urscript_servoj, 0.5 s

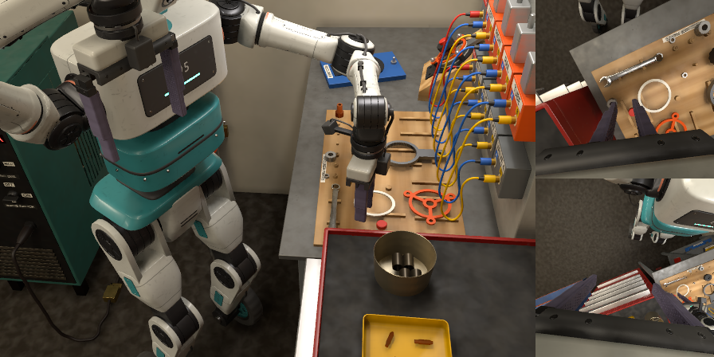R joints 159 42 -115 94 -39 111 -130, 330 -230 450, 0 0 -100, 0 100 0, 128. L joints 72 29 -70 88 74 -101 71, 503 144 74, -1 1 -100, -27 96 1, 35. Torso joints 388. Base. Camera 944 -629 954, -51 55 -66, 77 63 -7
servoj([2.7763, 0.7249, -2.0144, 1.6386, -0.6827, 1.9381, -2.2627]) # right
rq_move(0) # right
servoj([1.2641, 0.5033, -1.2212, 1.5359, 1.2942, -1.7603, 1.2326]) # left
rq_move(185) # left
set_torso([0.388])
set_base([0.000, 0.000, 0.0000])

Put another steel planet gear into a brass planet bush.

servoj([2.7762, 0.7262, -2.0145, 1.6392, -0.6825, 1.9376, -2.2627]) # right
servoj([1.2445, 0.3914, -1.2378, 1.3952, 1.2384, -1.7099, 1.3096]) # left
rq_move(186) # left
set_base([0.000, 0.000, 0.0001])
